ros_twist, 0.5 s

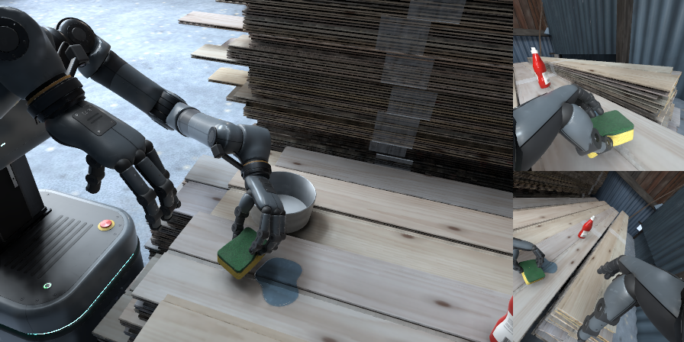R 561 -228 750, 0 0 -100, 100 0 0, 96, tips 17 -13 122, 29 106 124, 6 107 125, -18 107 121. L 648 -16 494, -12 -59 -80, -87 45 -20, 45, tips 18 -13 124, 26 -72 125, 6 -77 125, -15 -72 121. Camera 867 -576 1103, -28 76 -58, 94 35 1

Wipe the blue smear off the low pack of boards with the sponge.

right_twist: {linear: {x: 0.000, y: 0.000, z: 0.000}, angular: {x: 0.00, y: 0.00, z: 0.00}}
right_gripper: {position: 0.096}
right_thumb: {thumb_x: 0.000, thumb_y: 0.000, thumb_z: 0.000}
right_index: {index_x: 0.000, index_y: 0.000, index_z: 0.000}
right_middle: {middle_x: 0.000, middle_y: 0.000, middle_z: 0.000}
right_ring: {ring_x: 0.000, ring_y: 0.000, ring_z: 0.000}
left_twist: {linear: {x: 0.149, y: -0.059, z: -0.015}, angular: {x: 0.00, y: 0.02, z: 0.61}}
left_gripper: {position: 0.031}
left_thumb: {thumb_x: 0.000, thumb_y: 0.000, thumb_z: 0.000}
left_index: {index_x: 0.000, index_y: 0.000, index_z: 0.000}
left_middle: {middle_x: 0.000, middle_y: 0.002, middle_z: 0.001}
left_ring: {ring_x: 0.000, ring_y: 0.000, ring_z: 0.000}
